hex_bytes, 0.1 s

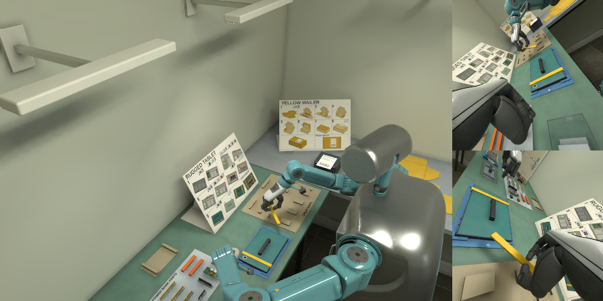R 182 1088 1166, 0 100 1, -96 0 -27, 3, tips 18 34 106, 18 58 108, 6 45 62. L 4 1074 830, 0 100 0, -13 0 -99, 0, tips 21 -44 80, 17 -48 125, 6 -44 75. Base. Camera 1145, -1 55 84, 100 2 0

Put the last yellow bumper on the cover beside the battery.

8BE8AF8187FF7FC6A3FFF800800800800800800800800800800800800800800800FFF800800800800800800800800800800800800
